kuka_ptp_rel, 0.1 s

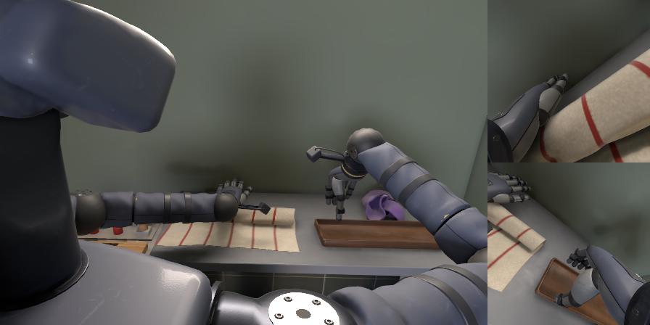R joints 83 63 -63 96 72 -77 26, 597 -350 953, 0 0 -100, 100 8 0, 69, tips 15 5 125, 21 88 126, 4 89 125, -12 89 122, -27 90 109. L joints 81 0 -93 66 13 -69 89, 728 -75 851, 53 3 -85, -85 -5 -53, 30, tips 55 -104 75, 27 -144 97, 4 -153 102, -17 -145 97, -39 -121 88. Torso joints 554. Base. Camera -140 -194 1320, 94 11 -33, 12 -99 2

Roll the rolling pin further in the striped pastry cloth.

R: PTP_REL {A1 -0.21, A2 -0.03, A3 -0.09, A4 -0.11, A5 -0.08, A6 0.25, A7 -0.04}
R: GRIP(68.5)
L: PTP_REL {A1 -0.32, A2 0.45, A3 -0.50, A4 2.18, A5 -0.39, A6 -1.80, A7 1.04}
L: GRIP(29.5)
SET_torso({t1 1.6})
